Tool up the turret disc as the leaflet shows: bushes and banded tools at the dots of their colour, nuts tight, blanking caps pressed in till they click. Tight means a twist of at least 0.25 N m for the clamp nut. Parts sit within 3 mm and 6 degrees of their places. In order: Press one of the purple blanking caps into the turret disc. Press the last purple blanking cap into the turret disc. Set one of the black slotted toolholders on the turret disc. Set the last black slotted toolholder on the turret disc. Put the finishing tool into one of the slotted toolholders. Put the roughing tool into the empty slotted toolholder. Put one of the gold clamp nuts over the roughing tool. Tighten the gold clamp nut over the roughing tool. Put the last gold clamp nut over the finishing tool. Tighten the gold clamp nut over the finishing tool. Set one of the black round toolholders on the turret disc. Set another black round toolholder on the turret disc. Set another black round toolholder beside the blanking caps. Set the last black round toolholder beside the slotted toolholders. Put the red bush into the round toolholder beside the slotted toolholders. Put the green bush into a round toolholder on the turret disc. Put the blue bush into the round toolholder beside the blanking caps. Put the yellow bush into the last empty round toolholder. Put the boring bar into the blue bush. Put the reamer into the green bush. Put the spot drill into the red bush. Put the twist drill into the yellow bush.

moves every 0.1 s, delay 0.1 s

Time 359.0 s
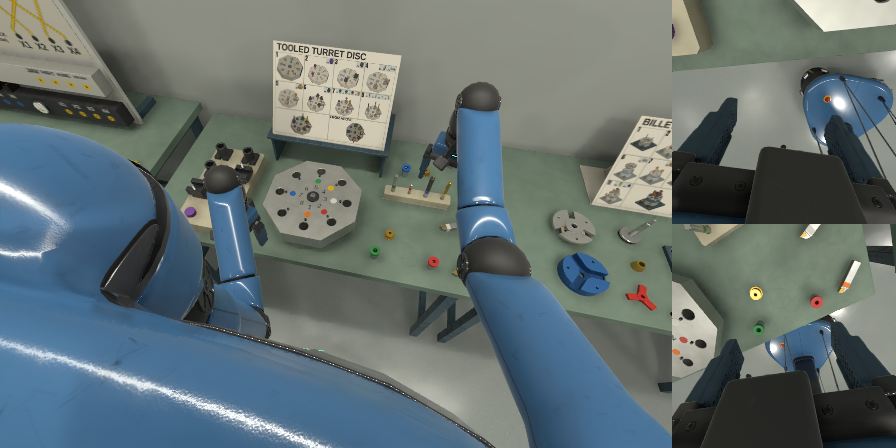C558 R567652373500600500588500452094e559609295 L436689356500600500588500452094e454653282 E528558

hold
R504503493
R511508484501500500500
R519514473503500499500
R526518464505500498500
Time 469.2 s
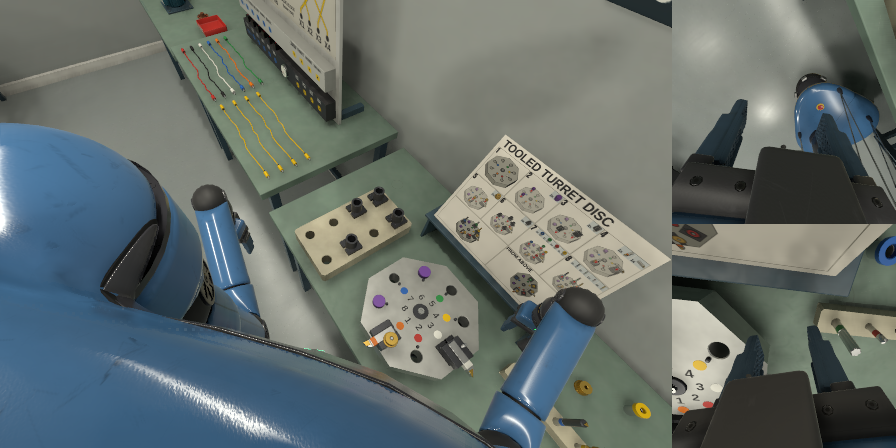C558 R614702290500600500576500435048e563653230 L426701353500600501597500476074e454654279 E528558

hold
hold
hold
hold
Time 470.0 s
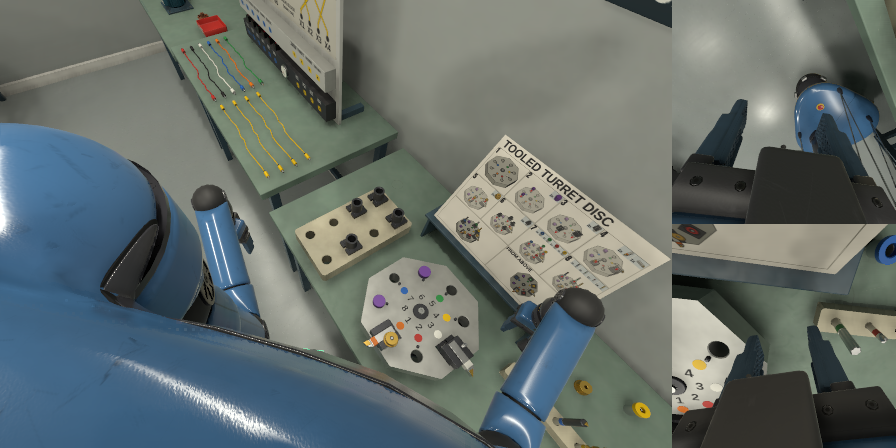C558 R614702290500600500576500435048e563653230 L426701353500600501597500476074e454654279 E528558

R500515500e500516500 L500516500e500516500
R500512500e500513500 L500512500e500513500
hold
R500500500 L500500500
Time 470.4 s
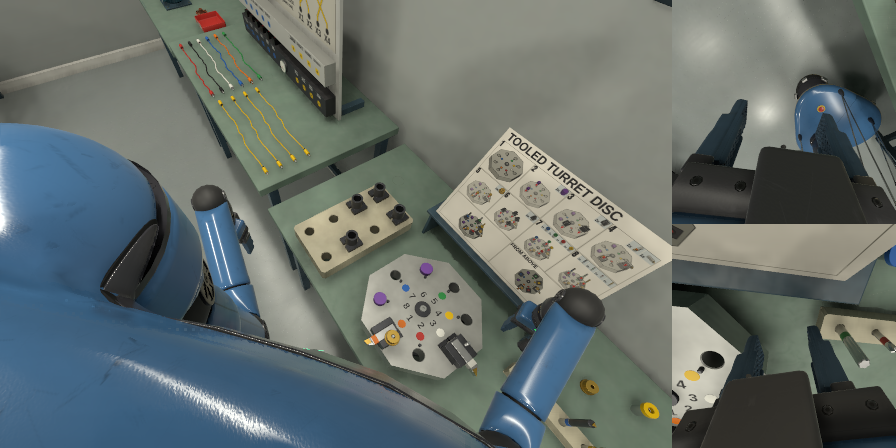C558 R614702290500600500576500435048e562653229 L426701352500600500597500476074e454654278 E528558

hold
hold
hold
E497500
E479500
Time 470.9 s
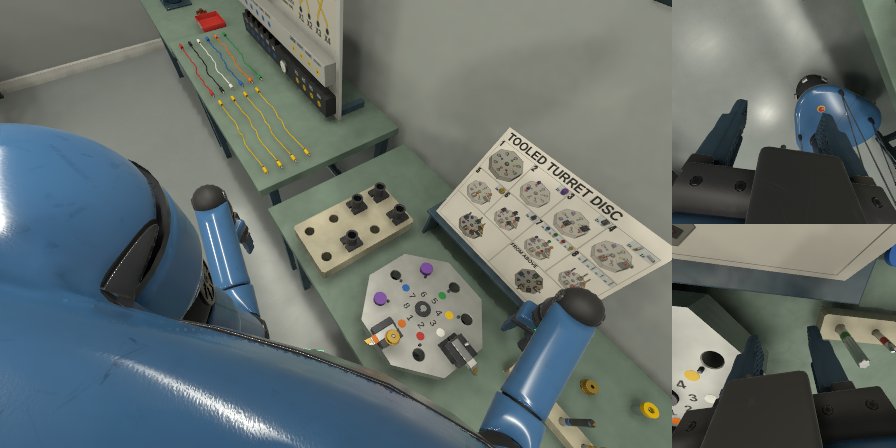C558 R614702290500600500576500435048e563653230 L426701353500600501597500476074e454654279 E528558

E450500
E417500
E393500
E386500
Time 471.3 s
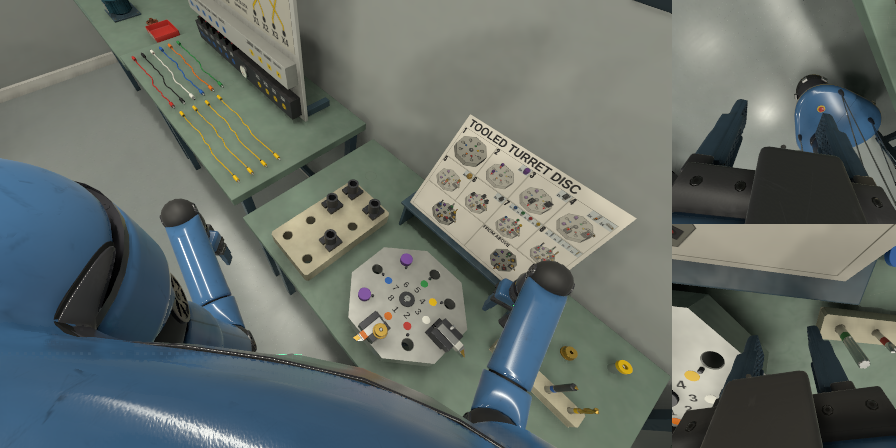C558 R602702310500600500586500449048e562653241 L405701338500600500600500493074e446654270 E518558

E397500
E425500
R500500500
hold
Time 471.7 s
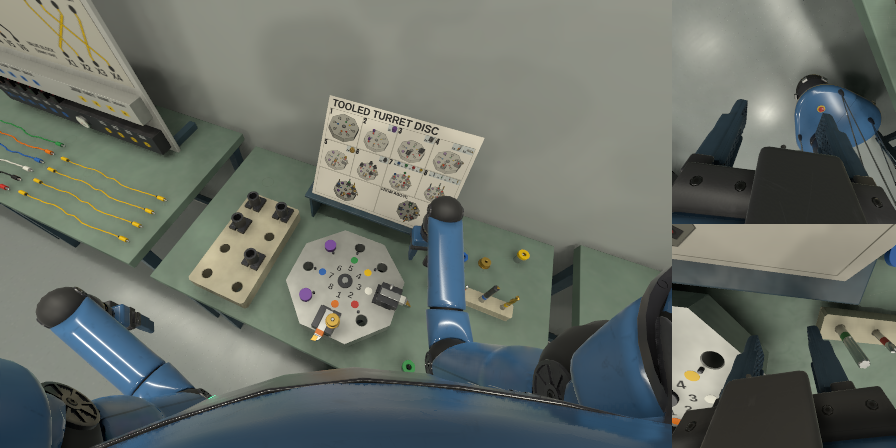C558 R557702347500600500600500493048e552653268 L368701286499600500593500538074e435654243 E492558

hold
hold
hold
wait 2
R502485500500499500500
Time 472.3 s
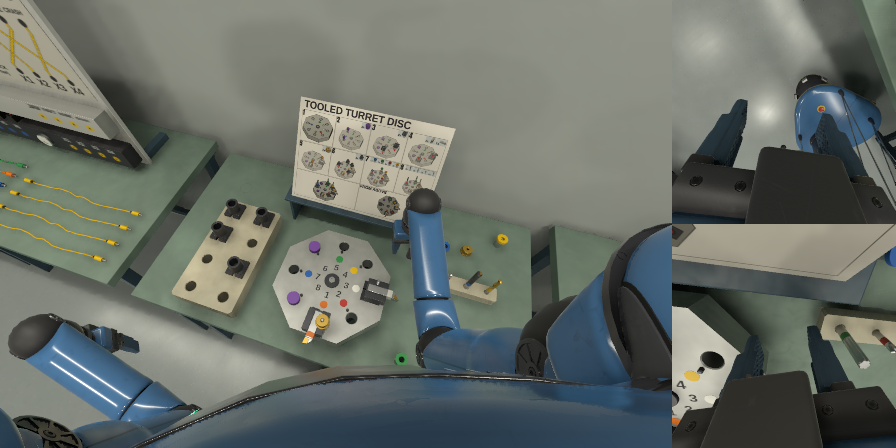C558 R550702350500600500600500499048e549653271 L365701278499600500590500544074e435654239 E489558

R507471501500497500500
R524469505500492500500
R541476509500486500500
R552494512500482500500
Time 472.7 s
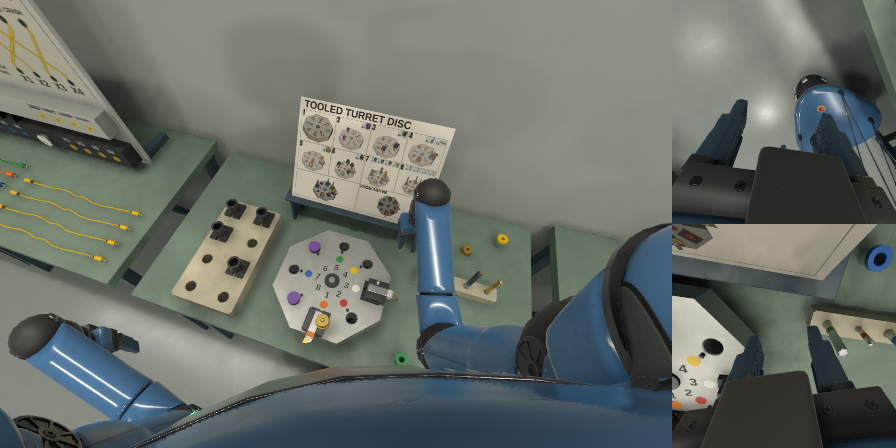C558 R553694351500600500600500503048e550652274 L365701278500600500590500544074e435654239 E489558

R557513513500480500503
R557522513500480500500
R556525513500480499500
R555527512500480499500
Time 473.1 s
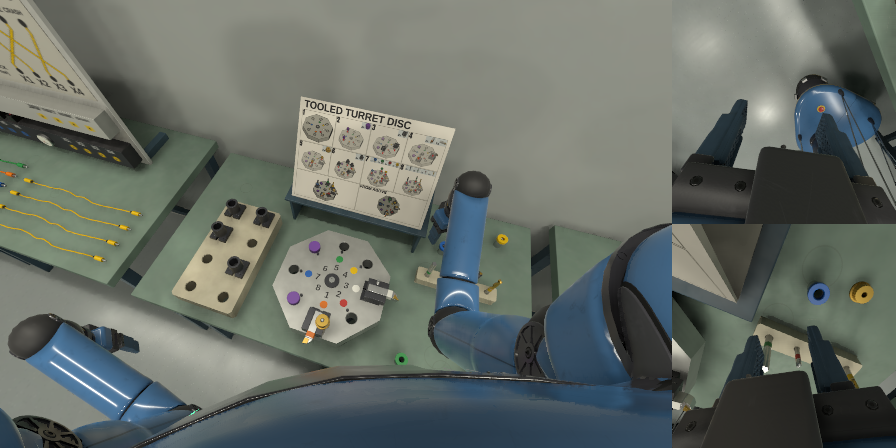C558 R579695357499600500594501534051e557650281 L365701278500600500590500544074e434654239 E489558

R554529511500479499500
R548535510501478499500
R540540509501479499500
R525537506501483499500
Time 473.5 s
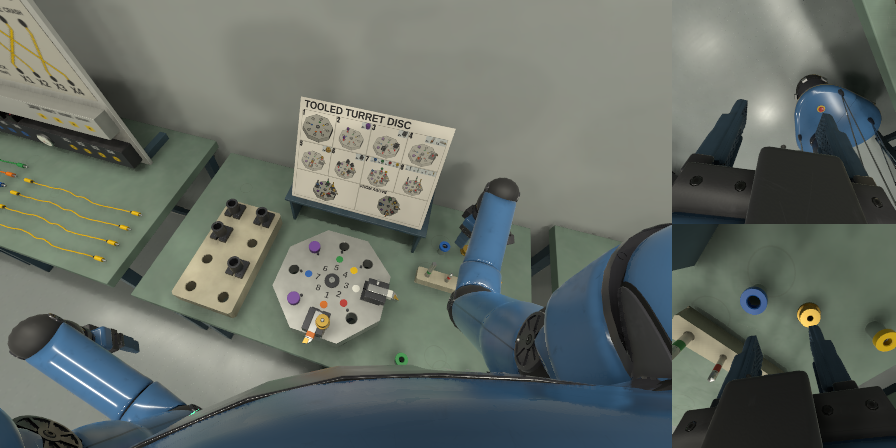C558 R602708362499600500578501562051e567645291 L365701278500600500590500544074e435654239 E489558

R511529503501488499500
R503516500
hold
hold
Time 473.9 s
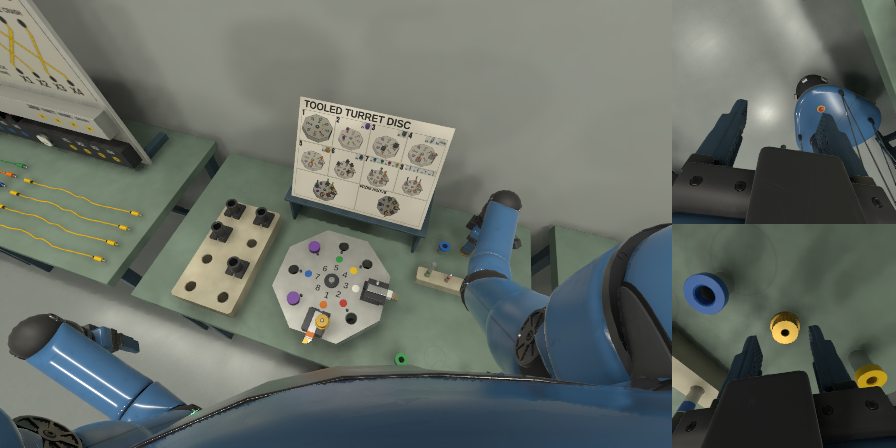C558 R609721363499600500566500575051e572641296 L365701278499600500590500544074e434654239 E489558

R499500500500500500500
hold
R500502500
R501510501
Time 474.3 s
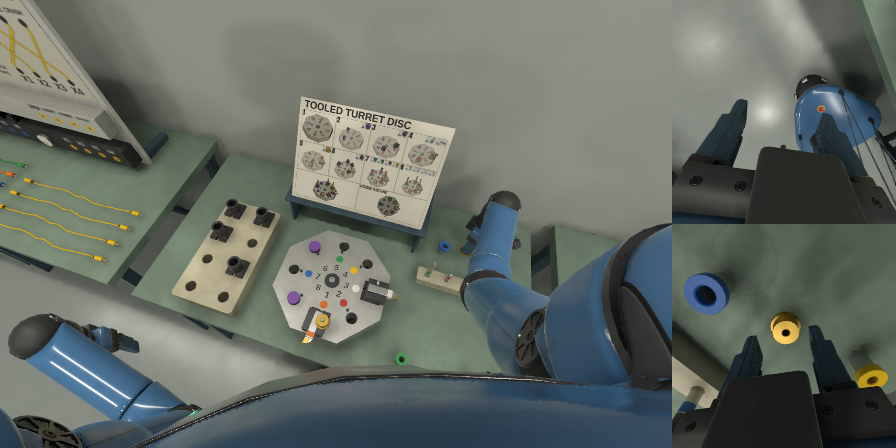C558 R609721363500600500566500575051e572642296 L365701278499600500590500544074e435654239 E489558

R501518502
R501519501
R500515500
R500508500
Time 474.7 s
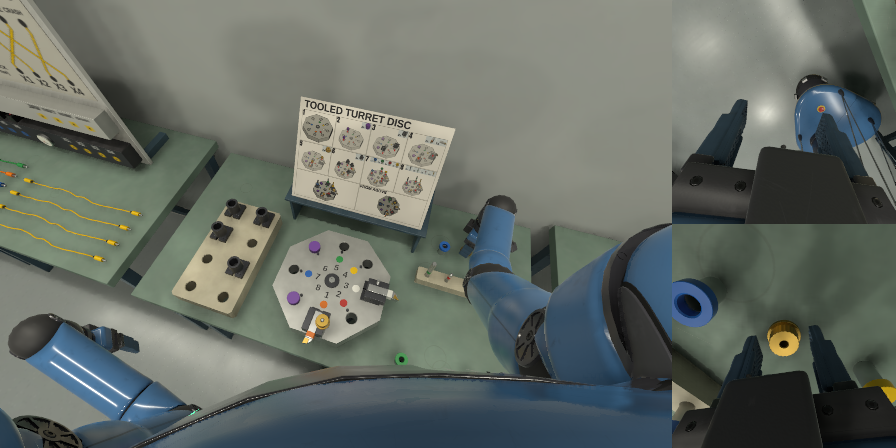C558 R609727364500600500566500575051e574639299 L365701278499600500590500544074e435654239 E489558

hold
hold
R500500499500500500469
hold
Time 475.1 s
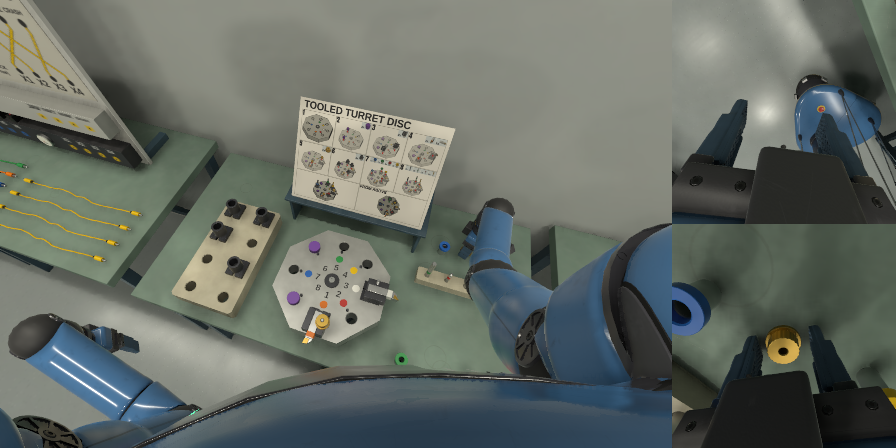C558 R609729364500600500566500575051e574639300 L365701278499600500590500544074e434654239 E489558

hold
R500499500
hold
hold
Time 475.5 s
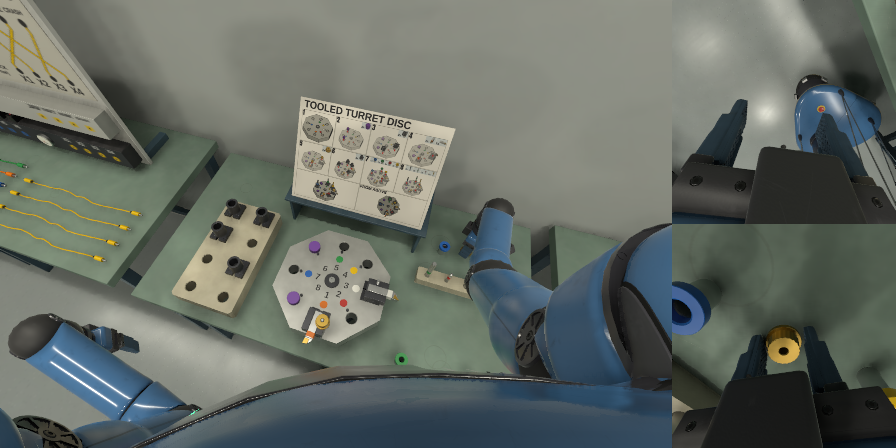C558 R610729364500600500566500575034e574639300 L365701278499600500590500544074e434654239 E489558

hold
hold
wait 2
R500485500
R499469500500499500500
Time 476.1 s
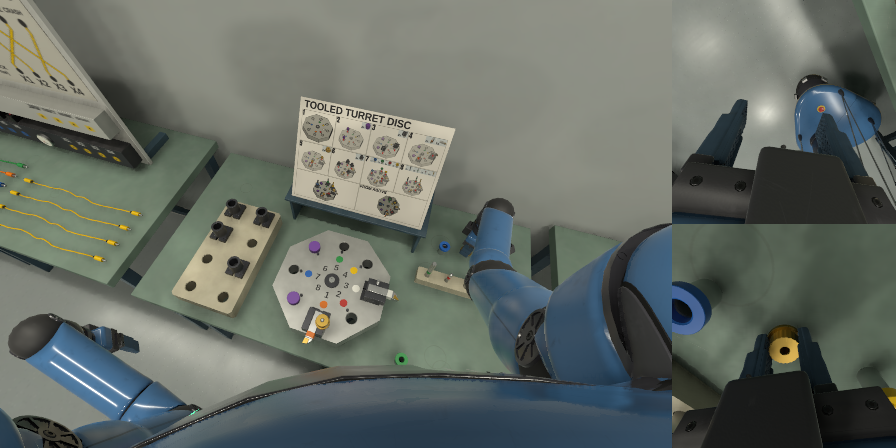C558 R609729364500600500566500575030e574639300 L365701278499600500590500544074e434654239 E489558

R495455498500497500500
R488447495500493500500
R475450490500486500500
R462459486499479500500
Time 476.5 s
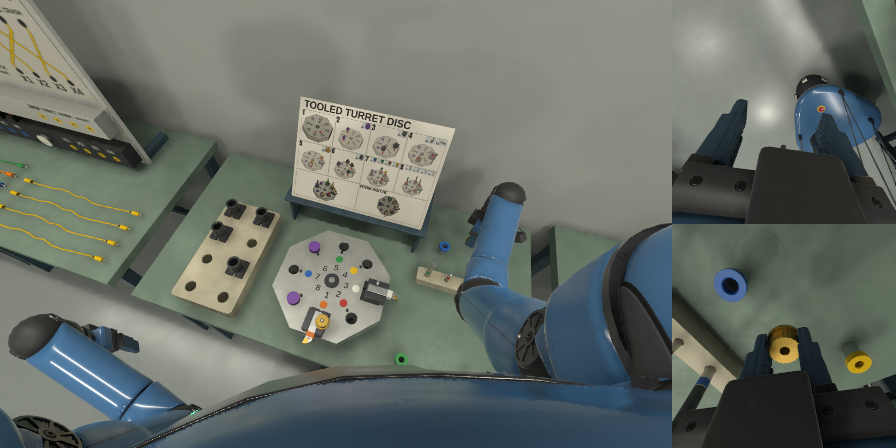C558 R606708362500600501559499581030e569644292 L365701278499600500590500544074e434654239 E489558

R452473482499473500500
R446484479499469500500
R443491478499467501500
R442494479500467501500
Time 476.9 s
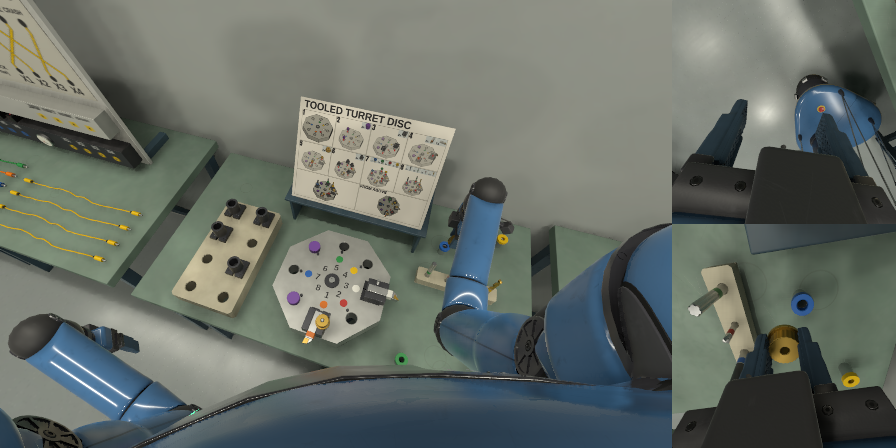C558 R584698354501600500521500598030e559650281 L365701278499600500590500544074e435654239 E489558

R441495480500467501500
R441495482500466501500
R441495484499466500500
R440495487499467500500
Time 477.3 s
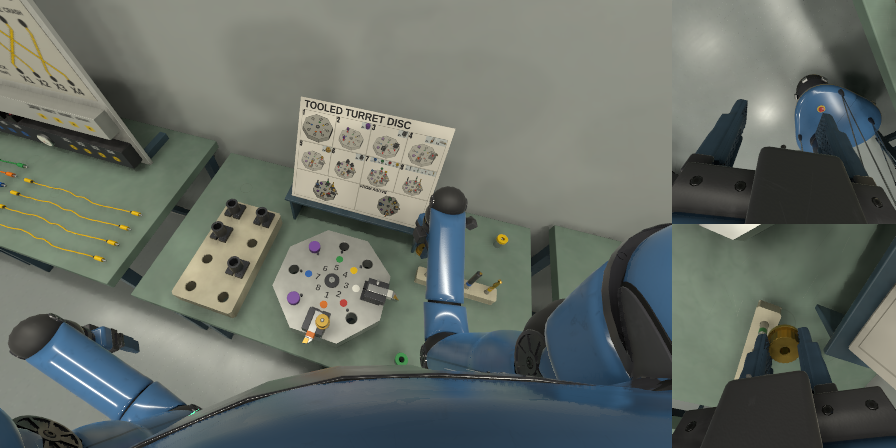C558 R558695346500600500470500596030e551653269 L365701278499600500590500544074e434654239 E489558

R439495490500466501500
R439495492500466501500
R439495495500467501500
R438494497500467501500
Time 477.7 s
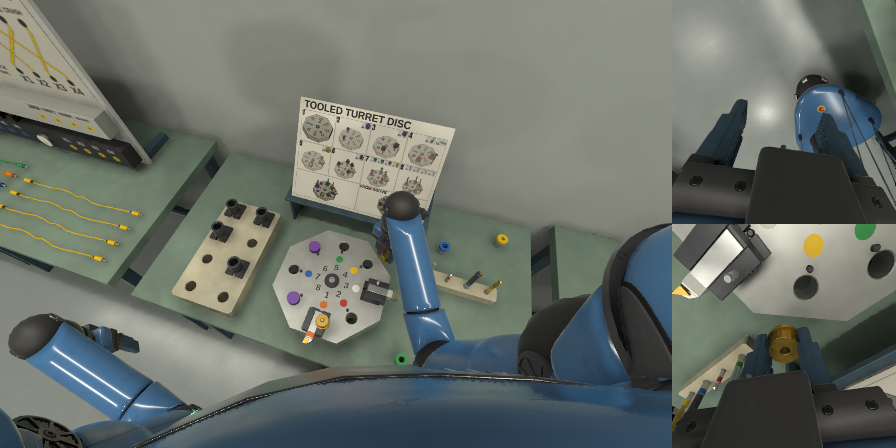C558 R531693342501600500428501569030e547654265 L365701278499600500590500544074e435654239 E489558

R438494499499466501500
R438495501499466501500
R438495503500467501500
R438495504500467501500
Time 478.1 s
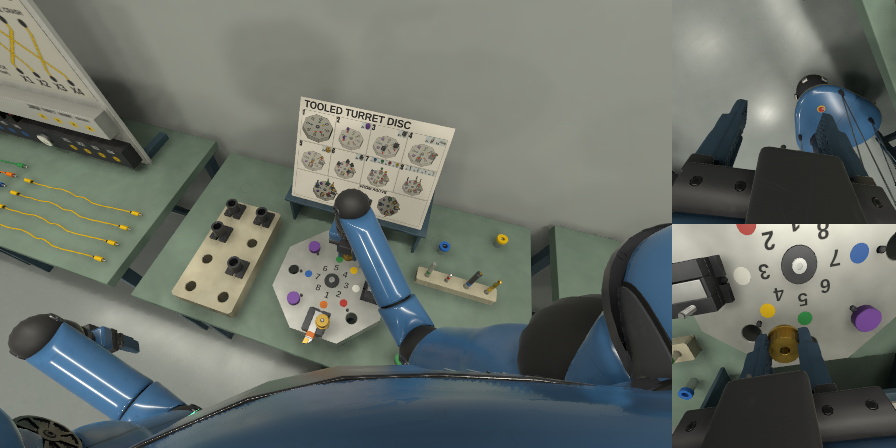C558 R504691342501600500403501525030e541652272 L365701278499600500590500544074e435654239 E489558

R439494504500468501500
R442494503500470501500
R454495502500476501500
R468496502500483501500
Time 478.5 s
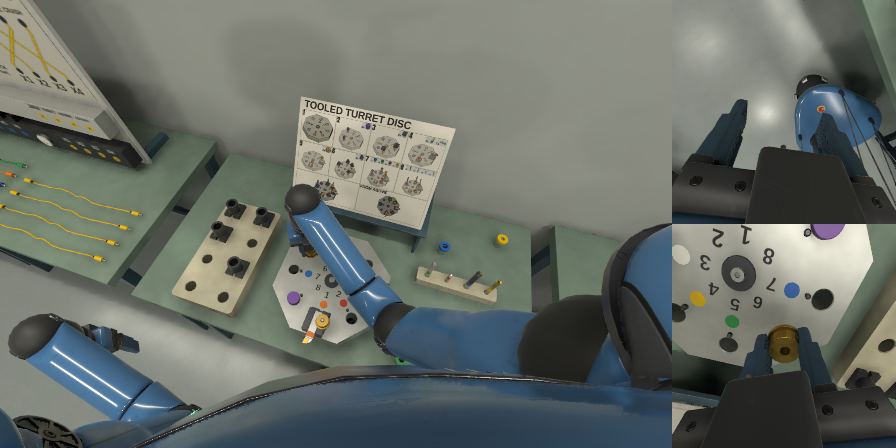C558 R479689343500600500402500479030e529648281 L365701278499600500590500544074e435654239 E489558

R484498501501490501500
R495499500
R500499500500500500500
hold
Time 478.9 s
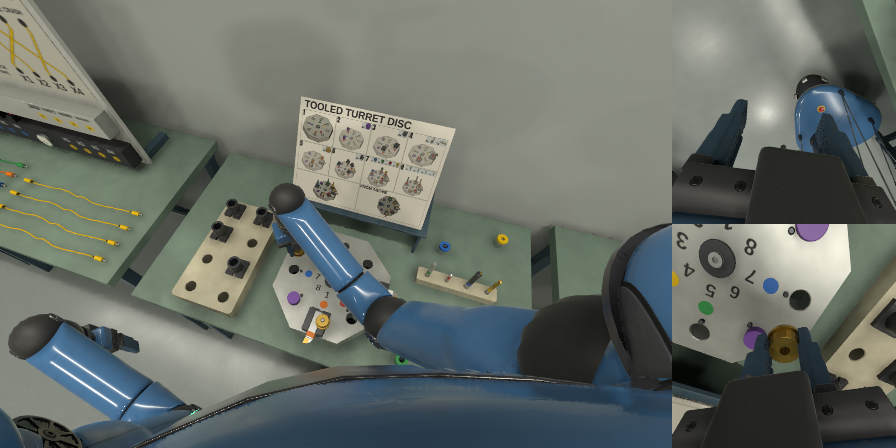C558 R473689344500600500406500467030e524646284 L365701278499600500590500544074e435654239 E489558

hold
B499502494
B498506483
B497510472
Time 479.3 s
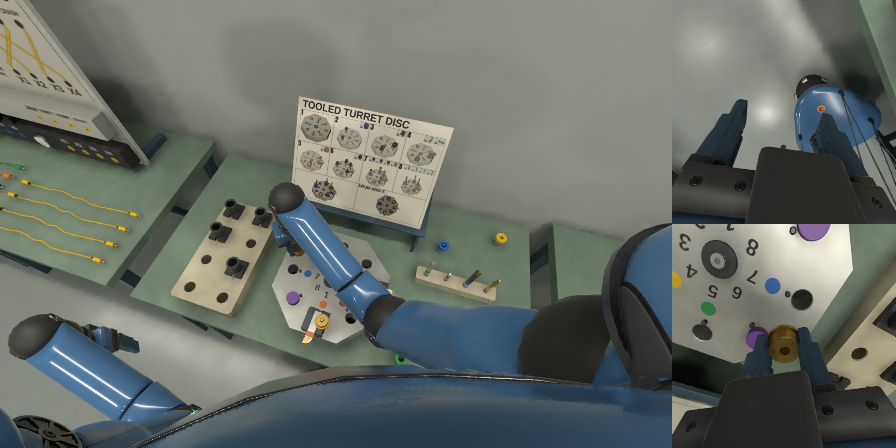C558 R473688344500600500405500467030e524646284 L365701278499600500590500544074e435654238 E489558

B497513462
B496516452
B495519443
B494521436
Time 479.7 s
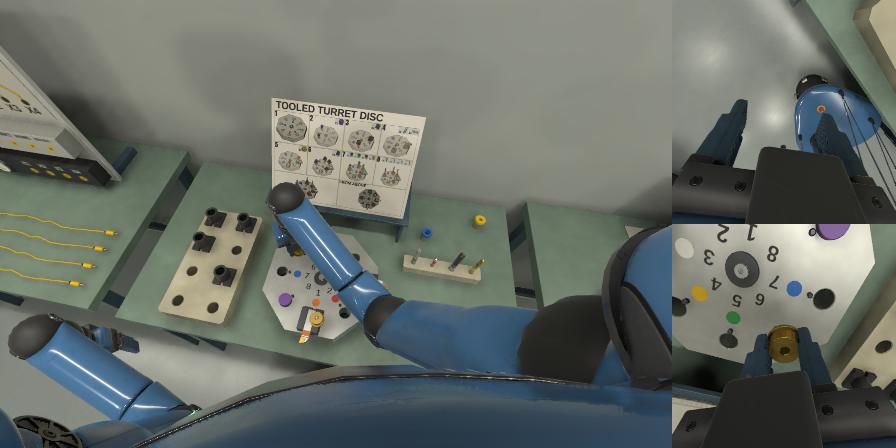C558 R473688344500600500405500467030e524646285 L365701278499600500590500544074e435654238 E489558

B493523431
B493525427
B494526424
B494526424
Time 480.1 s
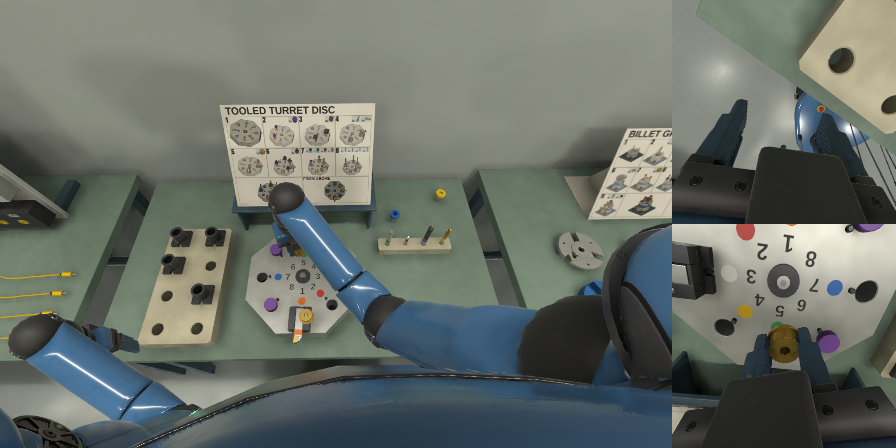C558 R473688344500600500405500467030e523646286 L365701278499600500590500544074e435654238 E489558

B493525426
B494523430
B495522435
B495520442
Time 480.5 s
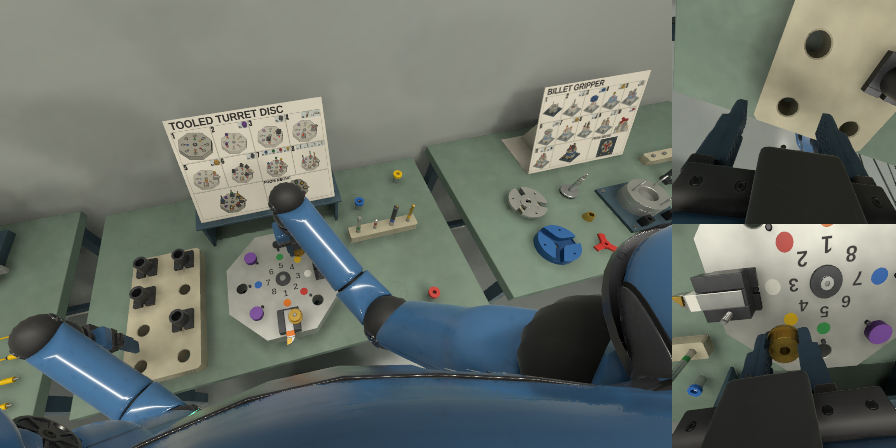C558 R473688344500600500405500467030e524646286 L366701278500600500590500544074e436654238 E489558

B495517450
B496513459
B497510470
B498506481
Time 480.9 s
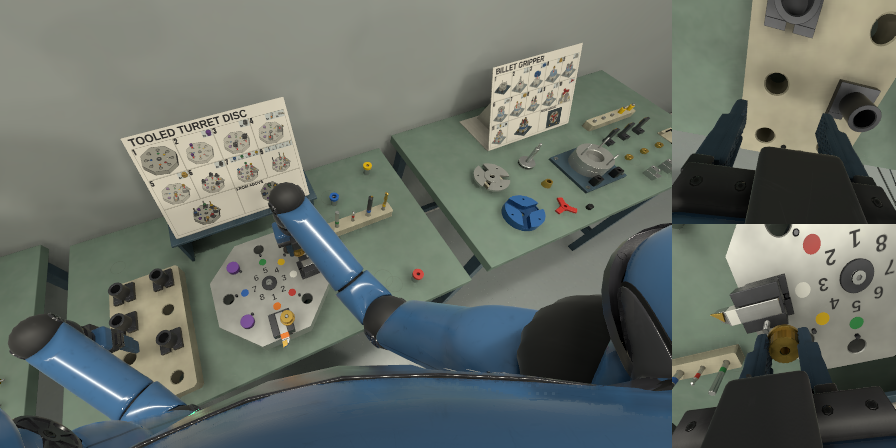C558 R473688344500600500405500467030e524646285 L366701278500600500590500544074e435654238 E489558

hold
hold
hold
hold
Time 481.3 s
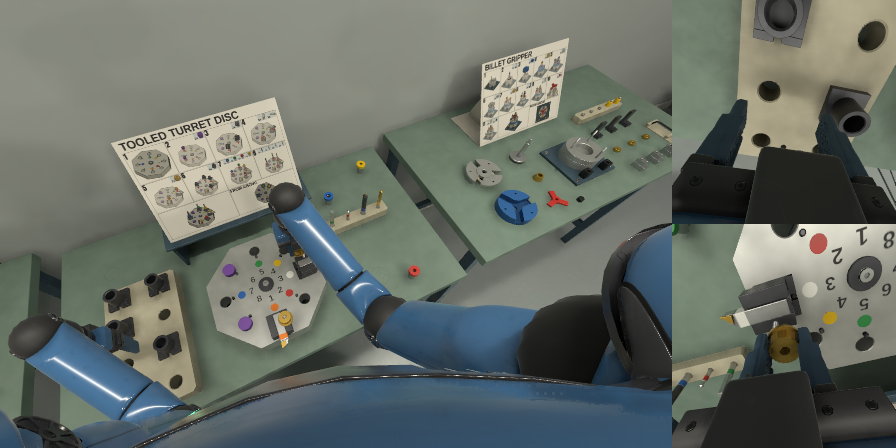C558 R473688344500600500405500467030e524646284 L365701278499600500590500544074e434654239 E489558

hold
R505505500
R509510501
R507512501
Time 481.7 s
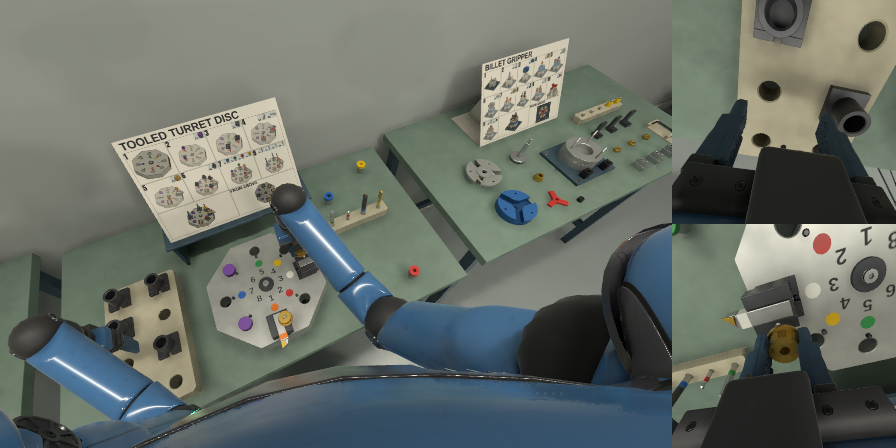C558 R475690344500600500405500467030e525646284 L365701278500600500590500544074e435654239 E489558

R503511500
R501511499
R500511499
R499506500
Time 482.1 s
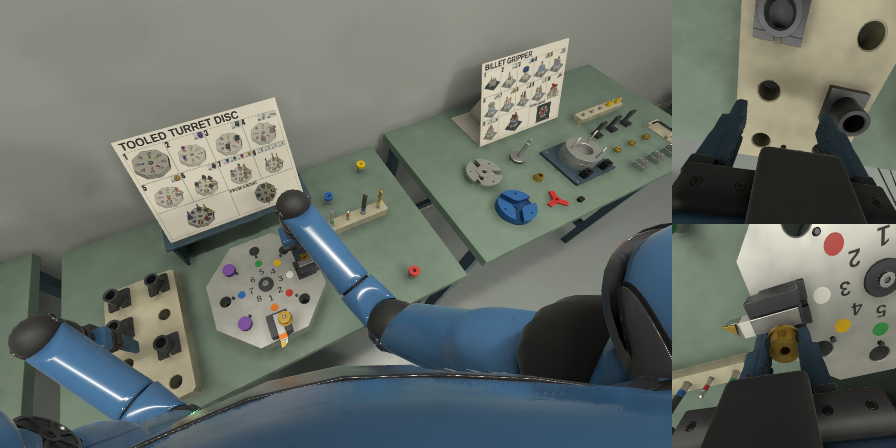C558 R476696344500600500405500467030e526647283 L365701278499600500590500544074e434654239 E489558

hold
hold
R500500500500524500500
R500500500500548500500
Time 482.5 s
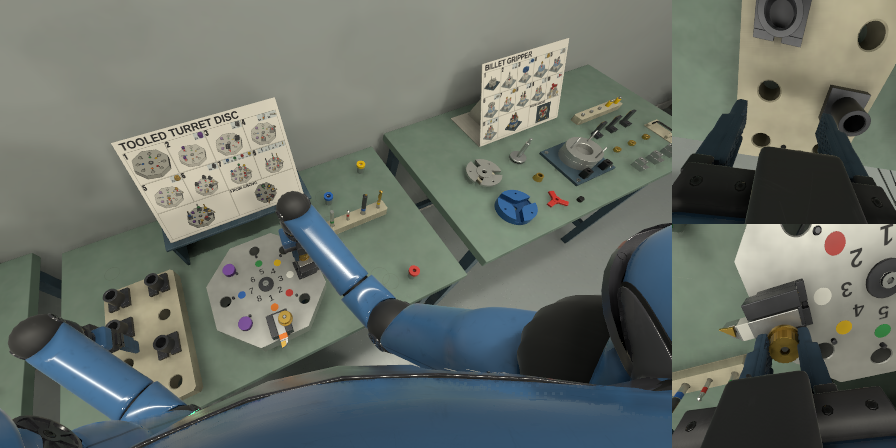C558 R476696344500600500404500472030e526647283 L365701278499600500590500544074e434654239 E489558

R500500500500556500500
R500500499500556500500
R500500499500557500500
R501500499500557500500
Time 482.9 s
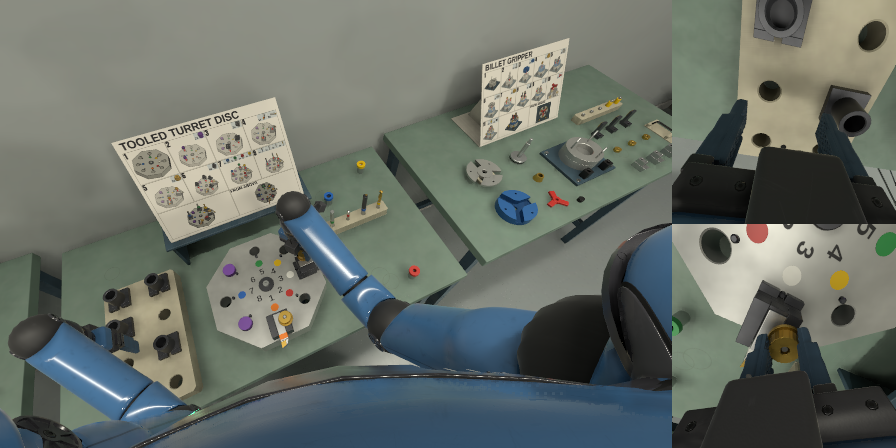C558 R476696344500600500416500554029e526647283 L365701278500600500590500544074e435654239 E489558

R501500499500556500500
R501500499500556500500
R501500499500557500500
R501500499500557500500
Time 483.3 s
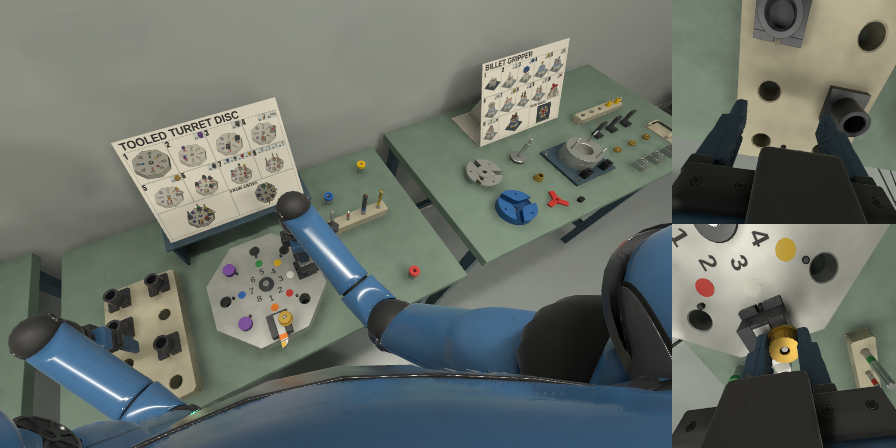C558 R476697344500600500488500599029e526647283 L365701278500600500590500544074e435654239 E489558

R501500498500556500500
R501500498500556500500
R501500498500557500500
R501500497500557500500
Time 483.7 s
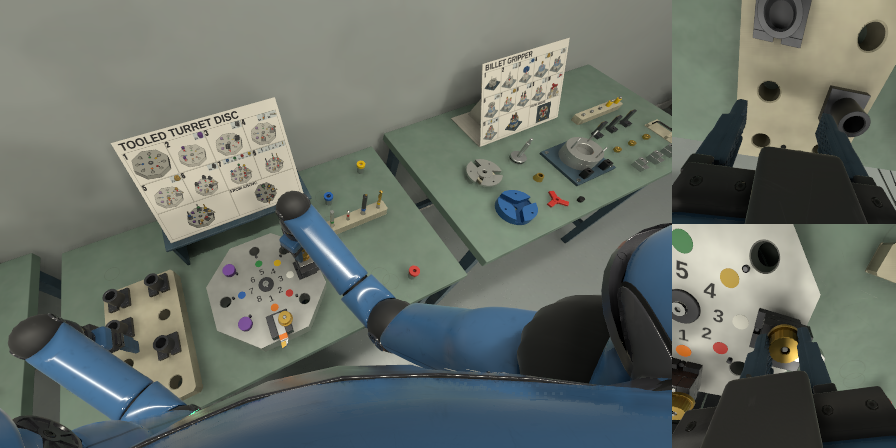C558 R475697344500600500568500573029e526647283 L365701278499600500590500544074e435654238 E489558

R501500497500556500500
R501500497500557500500
R500500497500557500500
R500500497500556500500
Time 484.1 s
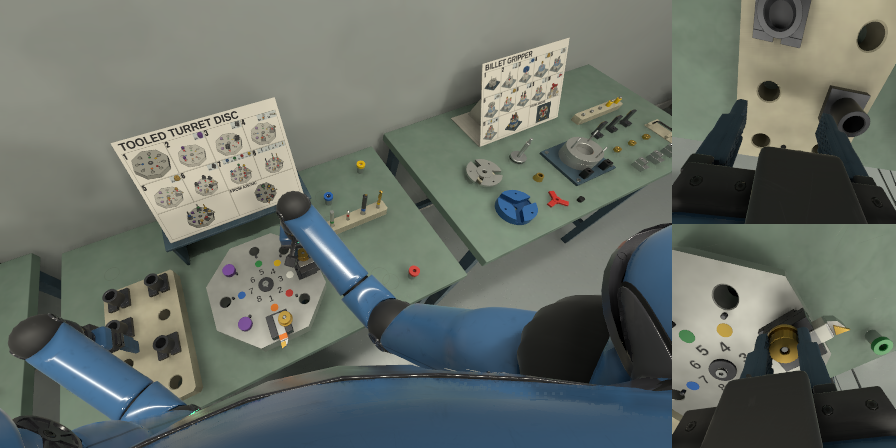C558 R476697344500600500600500494029e526647282 L365701278499600500590500544074e435654238 E489558

R500500497500556500500
R500500497500556500500
R500500497500556500500
R499499497500557500500
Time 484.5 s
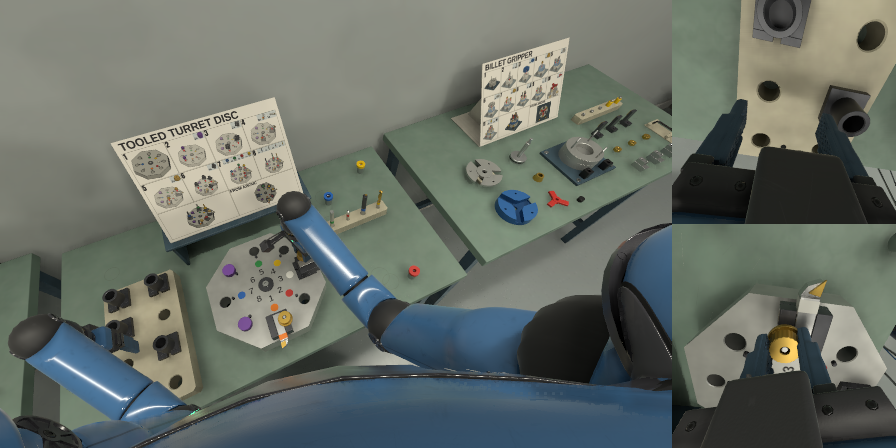C558 R476697344500600500569500427029e526647282 L365701278499600500590500544074e434654238 E489558

R499499498500557500500
R499499498500556500500
R499499498500556500500
R499500498500553500516
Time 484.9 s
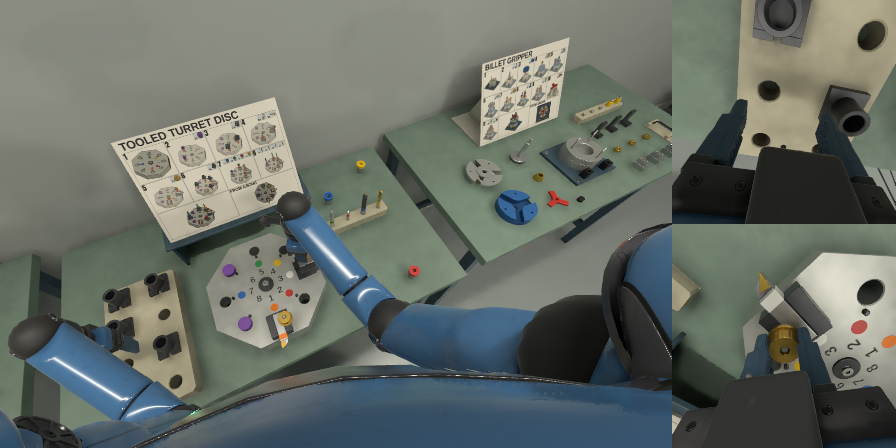C558 R476697344500600500478500402029e526647283 L365701278499600500590500544074e434654239 E489558

R499500499500535500500
R499500499500514500500
hold
hold
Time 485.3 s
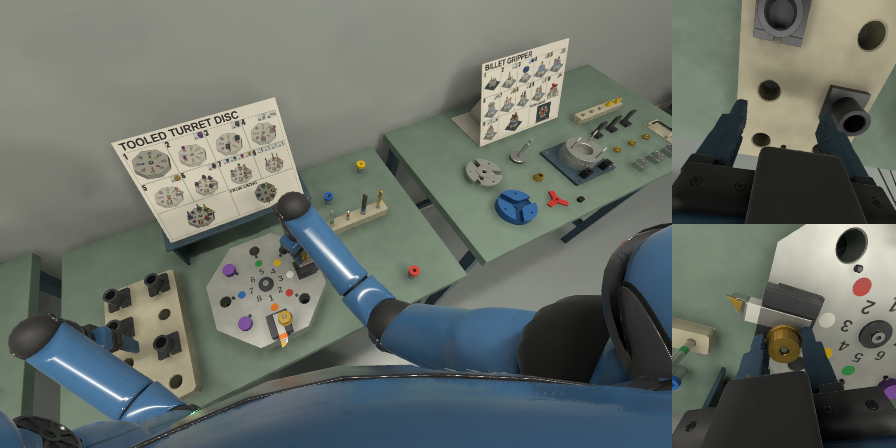C558 R475697344500600500439500421043e526647283 L365701278499600500590500544074e434654239 E489558

R500499500500500500500
hold
hold
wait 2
R500500500500475500500
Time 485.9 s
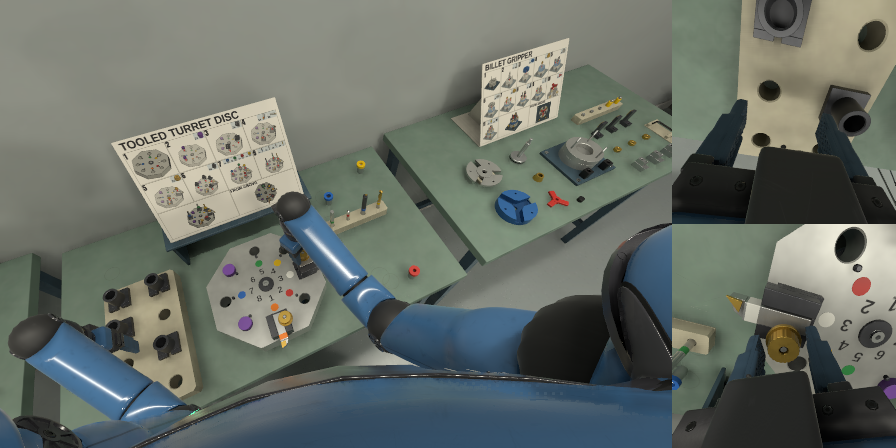C558 R475697344500600500439500421045e526647283 L365701278499600500590500544074e434654239 E489558

R500500500500451500500
R500499500500443500500
R500499500500442500500
R501500500500442500500
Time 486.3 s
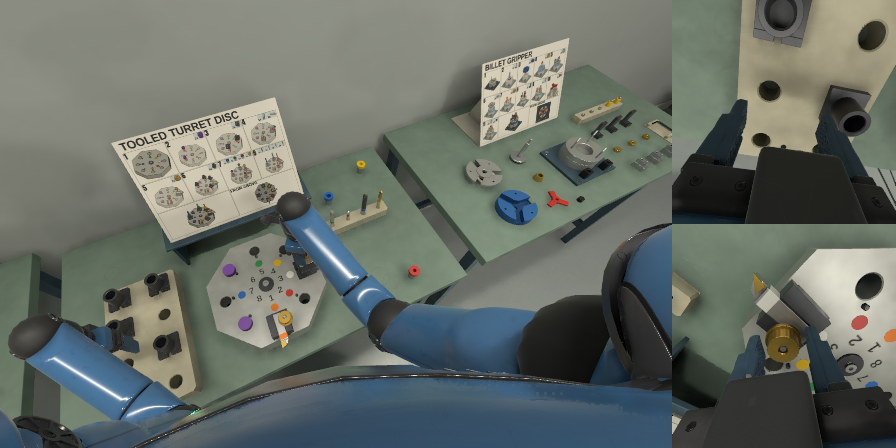C558 R476697344500600500494500400045e526647283 L365701278499600500590500544074e435654239 E489558

R501500500500442500500
R500500499500443500500
R500500500500443500500
R500500500500442500500
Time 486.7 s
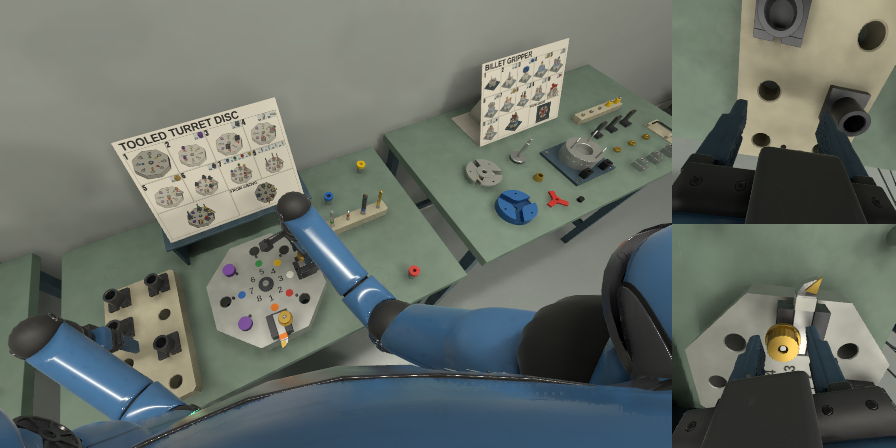C558 R476697344500600500574500433045e526647283 L365701278499600500590500544074e435654239 E489558

R500499500500442500500
R500499500500442500500
R500500500500442500500
R500500500500443500500
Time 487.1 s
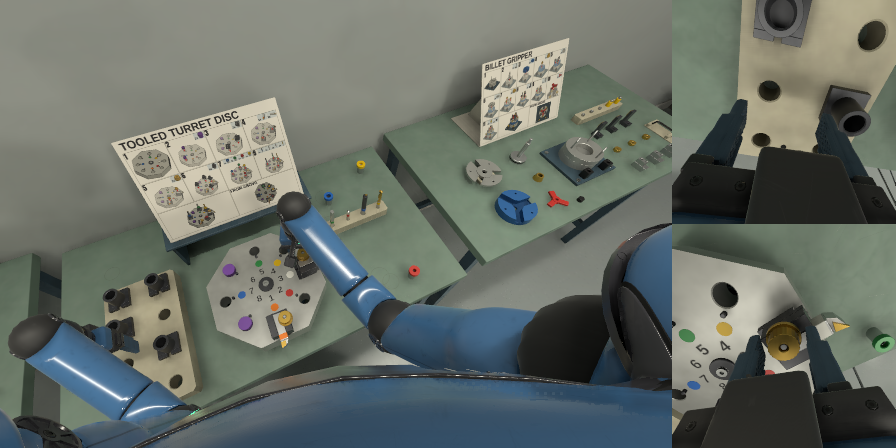C558 R476697344500600500600500504045e526647283 L365701278499600500590500544074e435654239 E489558

R500500500500443500500
R500500500500442500500
R500499500500442500500
R500499500500442500500
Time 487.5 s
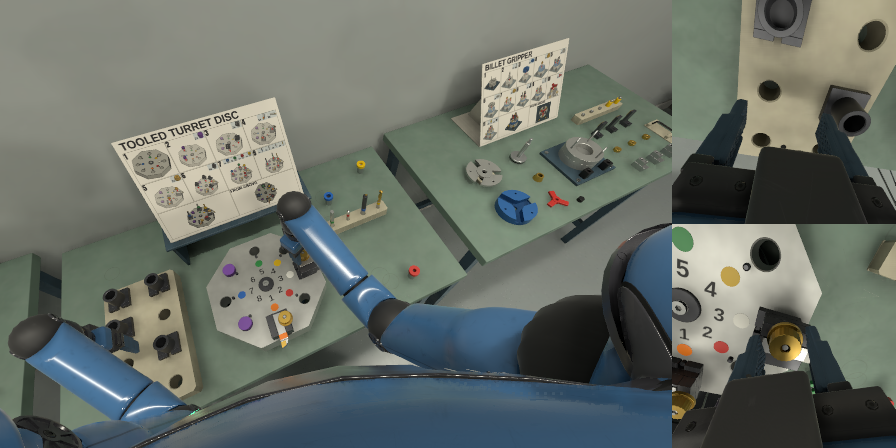C558 R476697344499600500550501586045e526647283 L365701278499600500590500544074e435654239 E489558

R500500499501443500500
R501500499501443500500
R501500500500442500500
R500500500500442500500
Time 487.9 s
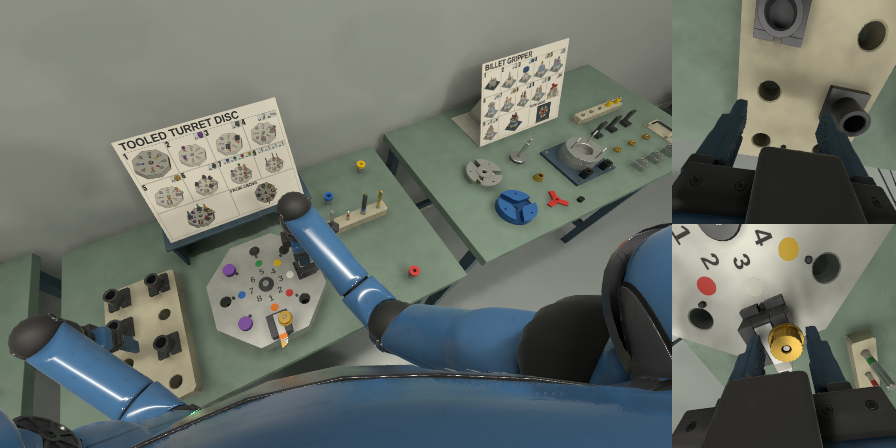C558 R476697344500600500465500594045e526647283 L365701278499600500590500544074e435654239 E489558

R500500500500442500500
R500500500500442500500
R500499500501443500500
R500499500501443500500
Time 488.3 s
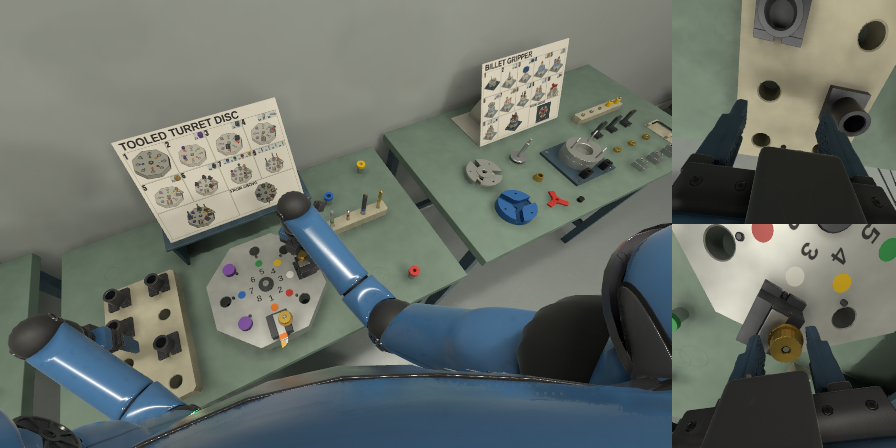C558 R476697344500600499405500531045e526647283 L365701278499600500590500544074e435654239 E489558

R500500499500446500475
R500500500500465500500
R500500500500485500500
hold
